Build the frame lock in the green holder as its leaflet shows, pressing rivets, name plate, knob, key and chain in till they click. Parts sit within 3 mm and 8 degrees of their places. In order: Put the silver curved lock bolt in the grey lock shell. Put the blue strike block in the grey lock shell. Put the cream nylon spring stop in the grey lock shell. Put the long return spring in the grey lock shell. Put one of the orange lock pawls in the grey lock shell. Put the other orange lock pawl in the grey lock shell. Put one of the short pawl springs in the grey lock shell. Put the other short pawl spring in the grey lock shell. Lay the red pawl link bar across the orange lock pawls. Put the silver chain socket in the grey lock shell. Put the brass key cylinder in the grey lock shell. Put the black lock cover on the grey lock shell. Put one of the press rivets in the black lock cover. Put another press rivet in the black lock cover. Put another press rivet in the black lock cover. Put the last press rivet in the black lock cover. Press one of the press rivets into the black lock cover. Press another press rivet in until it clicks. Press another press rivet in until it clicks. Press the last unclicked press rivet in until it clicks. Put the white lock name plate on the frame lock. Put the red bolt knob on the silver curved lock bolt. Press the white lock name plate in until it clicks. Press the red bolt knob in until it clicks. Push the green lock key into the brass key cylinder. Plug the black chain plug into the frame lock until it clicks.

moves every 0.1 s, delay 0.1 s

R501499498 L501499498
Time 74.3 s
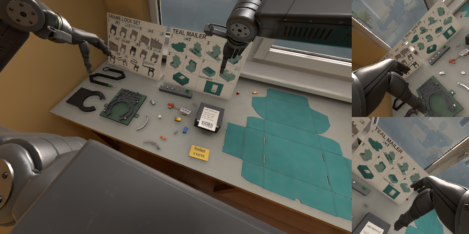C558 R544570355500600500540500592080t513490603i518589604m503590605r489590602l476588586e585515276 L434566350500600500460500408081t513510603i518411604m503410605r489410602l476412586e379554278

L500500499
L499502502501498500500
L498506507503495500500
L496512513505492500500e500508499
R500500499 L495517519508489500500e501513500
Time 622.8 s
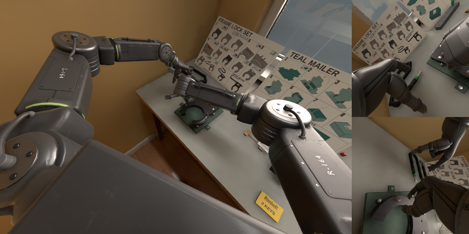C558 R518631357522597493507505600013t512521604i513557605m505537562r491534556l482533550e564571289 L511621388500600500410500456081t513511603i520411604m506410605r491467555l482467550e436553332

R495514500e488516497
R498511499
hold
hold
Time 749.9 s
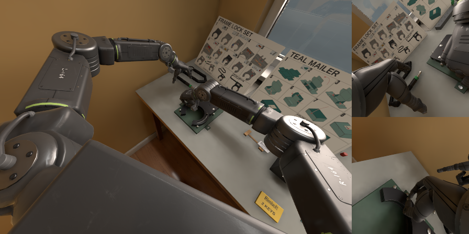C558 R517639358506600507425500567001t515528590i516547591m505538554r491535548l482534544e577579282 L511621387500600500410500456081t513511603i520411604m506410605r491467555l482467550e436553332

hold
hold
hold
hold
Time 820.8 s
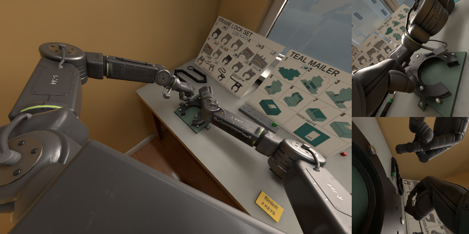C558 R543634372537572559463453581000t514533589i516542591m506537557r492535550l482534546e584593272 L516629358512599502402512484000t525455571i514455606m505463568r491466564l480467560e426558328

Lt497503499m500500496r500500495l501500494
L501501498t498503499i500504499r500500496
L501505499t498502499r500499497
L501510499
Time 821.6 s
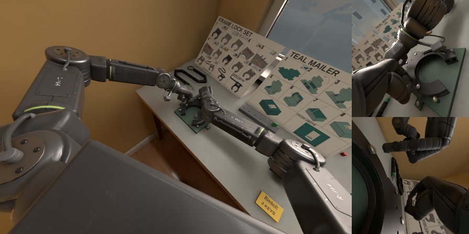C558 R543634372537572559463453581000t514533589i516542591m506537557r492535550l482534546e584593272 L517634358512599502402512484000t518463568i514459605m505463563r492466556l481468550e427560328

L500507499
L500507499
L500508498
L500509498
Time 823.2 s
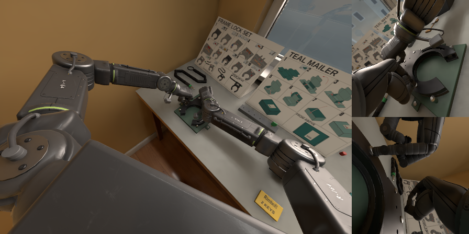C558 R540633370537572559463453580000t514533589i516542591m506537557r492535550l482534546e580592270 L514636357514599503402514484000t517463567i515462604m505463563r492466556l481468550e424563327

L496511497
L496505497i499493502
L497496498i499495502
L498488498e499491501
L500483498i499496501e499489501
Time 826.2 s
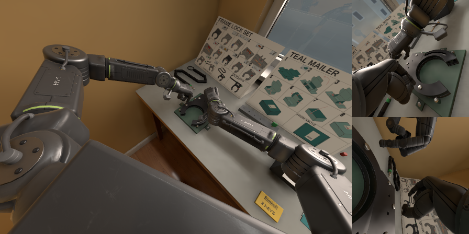C558 R548630366537572559463453581026t514515603i514566606m504542587r492535552l482534546e592592268 L517632358512599502402512484000t517463567i515460604m505463563r492466556l481468550e426559328

Rt500482498i505513498m502533509r500500502l500500501
Rt500492498i503507498m502517500l500500501
Rm501509499l500500501
Rr500500501l500500501
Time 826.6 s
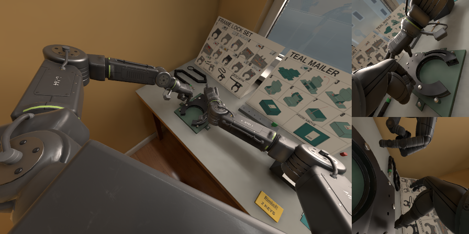C558 R548630366537572559463453581080t513491603i520588605m505586606r492535554l482534548e592592268 L517632358512599502402512484000t517463567i515460604m505463563r492466556l481468550e426559328

Rt500505501i500496501m500499500r500499502l500499502
R506496493499499501500t500508501i500492501m500495500
R513493486496498502500
R524492476493496504500m500495500e533484483
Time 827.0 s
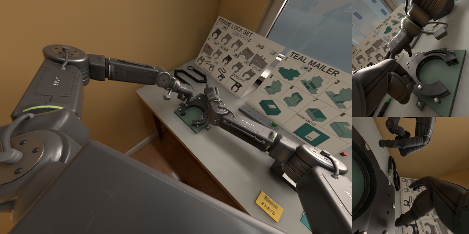C558 R549630365537573558463454581076t513496604i520583605m505586605r492534555l482533549e592592267 L517632358512599502402513484000t517463567i515460604m505463563r492466556l481468550e426559328

R532494467490494505500t500503500i500499500m500499500e542478476
R540497459488492506500t500500501m500497500e548473468
R545499454486492506500t500499500e549469461
R548500451485492506500t500499500e546465458
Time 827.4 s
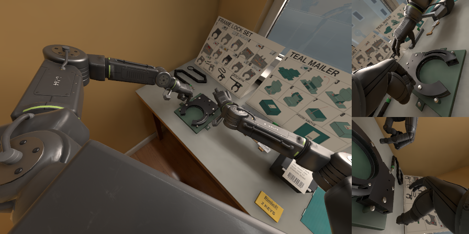C558 R559628354529580552460461583071t512498605i520581605m505582605r492534556l482533550e605586260 L517632358512599502402512484000t517463567i515460604m505463563r492466556l481468550e426559328

R548501450484492507500e542462456
R548501450484493507500e536460457
R549501450484493507500e531455459
R549502450483493507500
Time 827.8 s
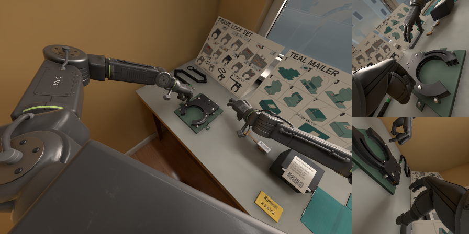C558 R575629338519590539454472585071t513497605i520581605m505581605r492534556l482533550e619574245 L516632358512599502402512484000t517463567i515460604m505463563r492466556l481468550e426559328

R548502450483494507500
R545502454484495507500
R541501458486496506500e507451483 Le501502500
R539502462487497505500e504460486 Le501503500
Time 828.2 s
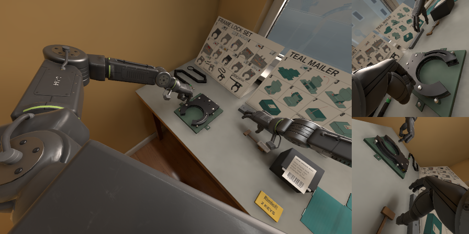C558 R590631321509597523449485585071t512497605i520581605m505581605r492534556l482533550e627558233 L516632358512599502402512484000t517463567i515460604m505463563r492466556l481468550e426559329

R538504464487498505500e503482481
R535508466487498505500e504503475
R528513470488497505500 Le502499501
R521516476490497504500
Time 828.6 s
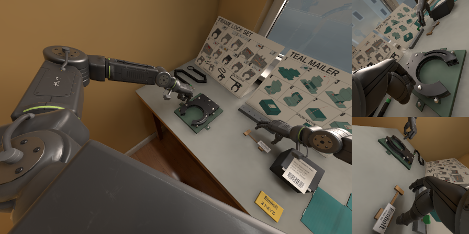C558 R602633309504600509448494585071t512497605i520581605m505581605r492534556l482533550e628550226 L516631358512599502402512484000t517463567i515460604m505463563r492466556l481468550e426560328

R514515484493498503500
R509512490495499502500
hold
R502503497
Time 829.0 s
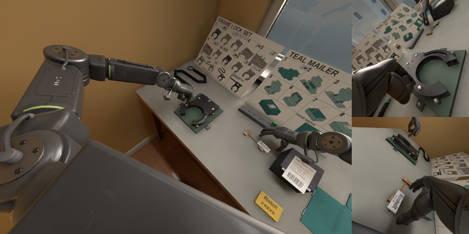C558 R607638303499600501446499584071t512497605i520581605m505581605r492534556l482533550e629554223 L516632358512599502402512484000t517463567i515460604m505463563r492466556l481468550e426559329

hold
hold
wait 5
R498499500
hold
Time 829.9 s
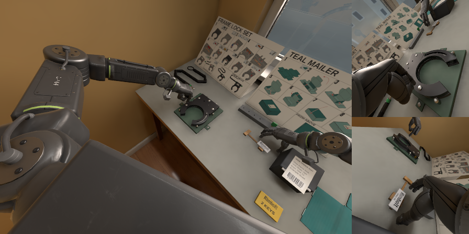C558 R608638303499600500446500584071t512497605i520581605m505581605r492534556l482533550e629555223 L516632358512599502402512484000t517463567i515460604m505463563r492466556l481468550e426559329

hold
hold
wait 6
R495502497500499499500
R491505495
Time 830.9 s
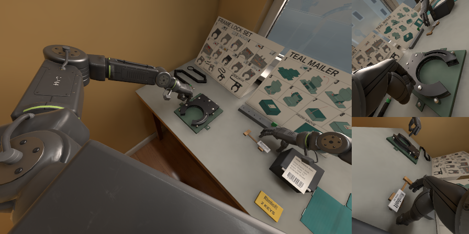C558 R607638303499600500446500584071t512497605i520581605m505581605r492534556l482533550e629554223 L516632358512599502402512484000t517463567i515460604m505463563r492466556l481468550e426559329

R488509494
R488513494500499500500e499509503
R491512496e499511503
R495510497e499511502
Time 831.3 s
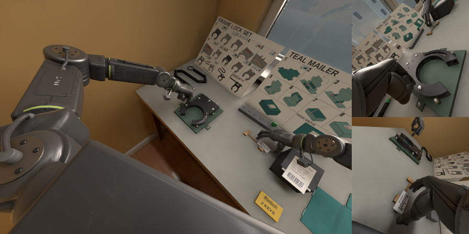C558 R604641302500600500445500583071t512497605i520581605m505581605r492534556l482533550e629555223 L516632358512599502402512484000t517463567i515460604m505463563r492466556l481468550e426559329

hold
hold
R499500499
hold
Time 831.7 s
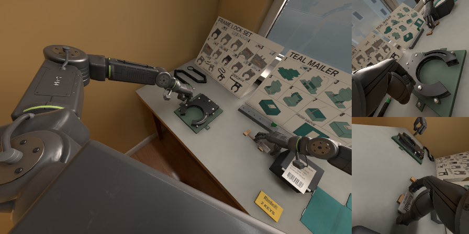C558 R603644301500600500444500583071t512497605i520581605m505581605r492534556l482533550e628558223 L516632358512599502402512484000t517463567i515460604m505463563r492466556l481468550e426559329

hold
Rt500505500i500495500m500495500
hold
Ri500495500m500495500
Rt500504500i500495500m500495500
Rt500504500i500495500m500495500
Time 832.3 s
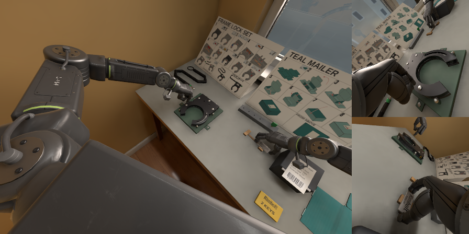C558 R603644301500600500444500583062t513502605i520576605m505577605r492534556l482533550e628558223 L516632358512599502402512484000t517463567i515460604m505463563r492466556l481468550e426560329

Rt500504500i500495500m500495500
Rt500504500i500495500m500495500
Rt500499500i500499500m500495500
Rt500503500i500499500m500499500
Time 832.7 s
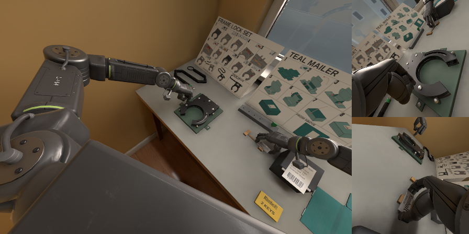C558 R603644301500600500444500583053t513505605i520571605m505571605r492534556l482533550e628558223 L516632358512599502402512484000t517463567i515460604m505463563r492466556l481468550e426560329

Rt500511500i500497500m500497499r500500498l500500499
Rt501518499i500493500m500495499l501500498
Rm500494499r500500497
Ri499491500m500492499l501500498
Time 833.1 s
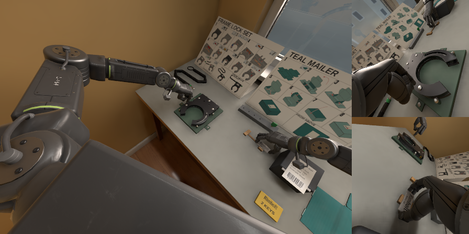C558 R603644301500600500444500583051t513507605i520571605m505571605r492534554l482533548e628558223 L516632358512599502402512484000t517463567i515460604m505463563r492466556l481468550e426560329

Rr500500498l500500498
Ri499491499r500500498
Rr500500498l500500498
hold
Rt501516499r499500498l500501498
hold
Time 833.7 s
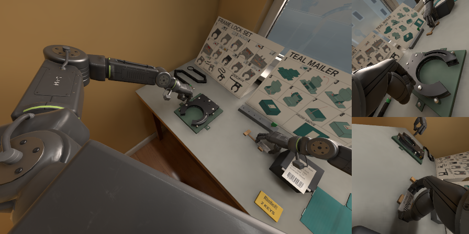C558 R603644301500600500444500583051t513506605i520570605m505570605r492534551l482533545e628558223 L516632358512599502402512484000t517463567i515460604m505463563r492466556l481468550e426560329

R499496499r500500498
R499493499
R499489499
R499487499r500501499l500501499
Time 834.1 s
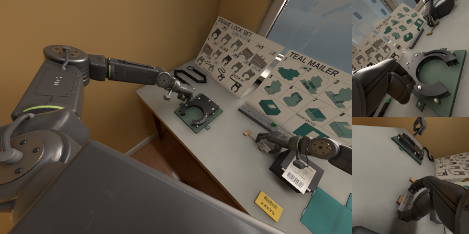C558 R603643301500600500444500583051t513506605i520570605m505570605r492534549l482534544e628557223 L516632358512599502402512484000t517463567i515460604m505463563r492466556l481468550e426560329

R499485500
R498483502
R493479506
R486477513500499500500r500501499
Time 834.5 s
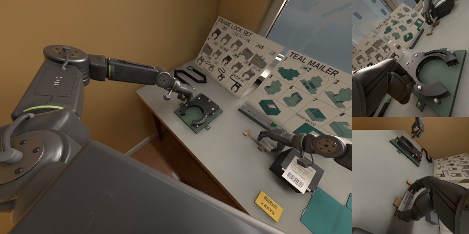C558 R603638302500600500444500583051t513506605i520570605m505570605r492535548l482535543e629556221 L516632358512599502402512484000t517463567i515460604m505463563r492466556l481468550e426560329

R474479525500498500500
R464485535e494490544
R458492542500498500500
R455496544
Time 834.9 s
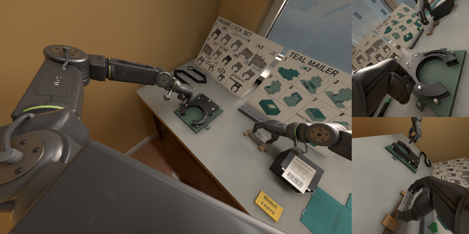C558 R594632311500600500443500582051t513506605i520570605m505570605r492535547l482535543e628553228 L516632358512599502402512484000t517463567i515460604m505463563r492466556l481468550e426560329

R454499544500498500500
R454499545501498500500
R454499545501498500500e474500556
R453499545501498500500
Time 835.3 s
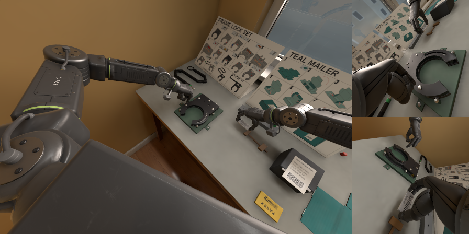C558 R580631326500600499441501581051t513506605i520570605m505570605r492535547l482535543e623551246 L516632358512599502402512484000t517463567i515460604m505463563r492466556l481468550e426559328

R454499545501498500500
R454499545501498500500
R454499545e461510545
R455500544501498500500e457511544
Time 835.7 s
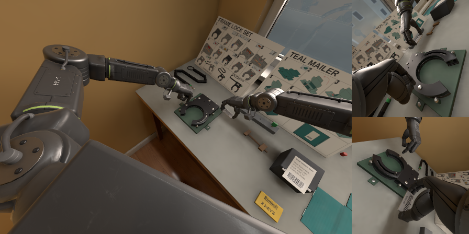C558 R564631341500600499439501579051t513506605i520570605m505570605r492535547l482535543e612552264 L516632358512599502402512484000t517463567i515460604m505463563r492466556l481468550e426559328

R458500541e458513538
R462502537
R468505531501499500500
R475507524501499500500
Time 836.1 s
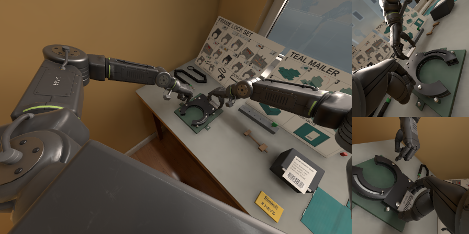C558 R551631355500600499438501578051t513506605i520570605m505570605r492535547l482535543e599556276 L516632358512599502402512484000t517463567i515460604m505463563r492466556l481468550e426559328

R483508517
R489507510
R494504505
hold
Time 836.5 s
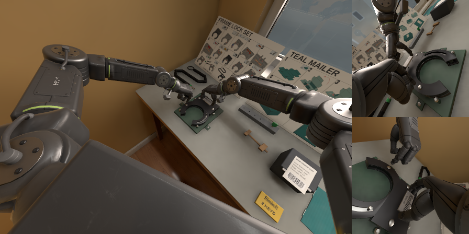C558 R545634361500600499437501578051t513506605i520570605m505570605r492535547l482535543e590561282 L517631358512599502402512484000t517463567i515460604m505463563r492466556l481468550e426559328

hold
R501500498501500500500
hold
R501499498
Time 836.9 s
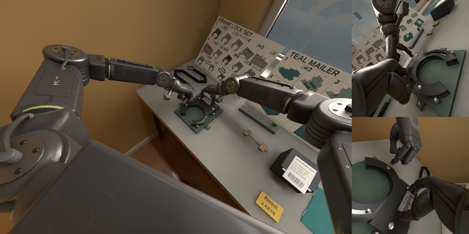C558 R544634362500600500437500578051t513506605i520570605m505570605r492536547l482535543e589562282 L516631358512599502402512484000t517463567i515460604m505463563r492466556l481468550e426559328

hold
hold
hold
hold
R501499498
hold
R501499498
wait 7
R500499498500499500500
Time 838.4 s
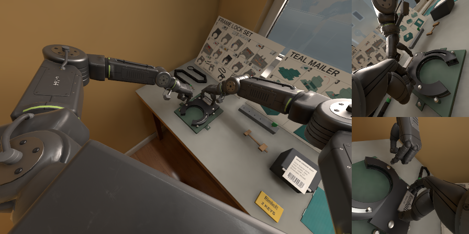C558 R544634361500600500437500578051t513506605i520570605m505570605r492535547l482535543e590562282 L516631358512599502402512484000t517463567i515460604m505463563r492466556l481468550e426559328

R501500498500499501500
R501500498500499502500
R501500499499499503500
R500500499499498503500
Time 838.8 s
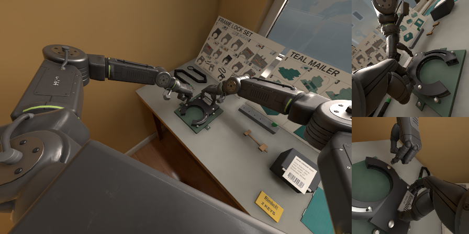C558 R545634361499600500436499577051t513506605i520570605m505570605r492535547l482535543e590563282 L517631358512599502402512484000t517463567i515460604m505463563r492466556l481468550e426559328

R500500498499498503500
R500500498500498503500
R501500498500498502500
R501500498500498502500
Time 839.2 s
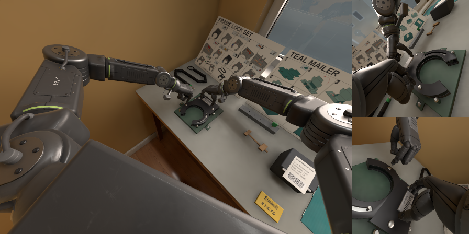C558 R544635361496600499434498576051t513506605i520570605m505570605r492535547l482535543e590565281 L516631358512599502402512484000t517463567i515460604m505463563r492466556l481468550e426559328

R501500498500498502500
R501502499499499502500
R501504499499499502500
R500505498
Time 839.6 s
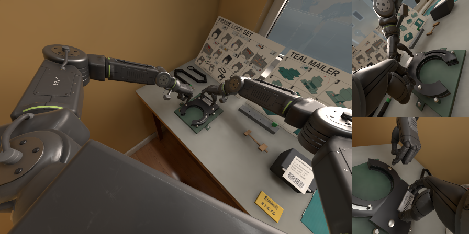C558 R545635361494600498433497574051t513506605i520570605m505570605r492535547l482535543e590567281 L516631358512599502402512484000t517463567i515460604m505463563r492466556l481468550e426559328

R500504498
hold
hold
hold
Rt500508500i500496500m500496500
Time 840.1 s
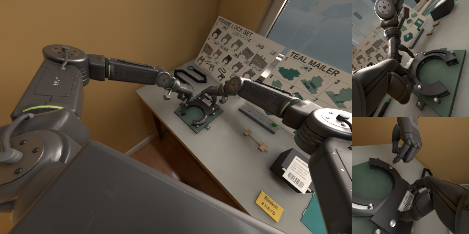C558 R545637361493600498433497574051t513506605i520570605m505570605r492535547l482535543e589569281 L516631358512599502402512484000t517463567i515460604m505463563r492466556l481468550e426559328

Rt501500500i500499500m500499500
Rt500499500i500501500m500501500
Rt500498500i500502500m500502500
Rt500498500i500502500m500502500
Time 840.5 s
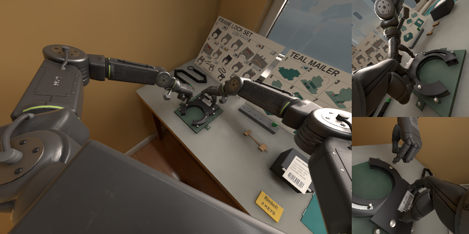C558 R545637361493600498433497574054t513505605i520571605m505571605r492535547l482535543e589569281 L517631358512599502402512484000t517463567i515460604m505463563r492466556l481468550e426559328

Rt500497500i500503500m500503500
Rt500496500i500503500m500503500
Rt500495500
hold
Rt500497500
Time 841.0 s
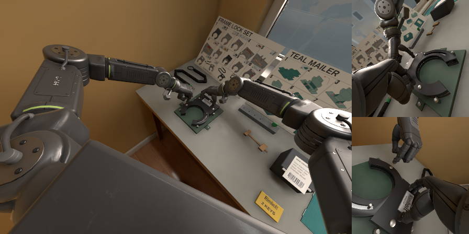C558 R545637361493600498433497574061t513501605i520575605m505575605r492535547l482535543e589569281 L517631358512599502402512484000t517463567i515460604m505463563r492466556l481468550e426559328

R500499498
R500496498
R502489500
R506481504t500501500i500501500m500501500r500500501l500500501
R509479507t500503500r500500503
R512482509i500501500m500501500r500499503l500498504
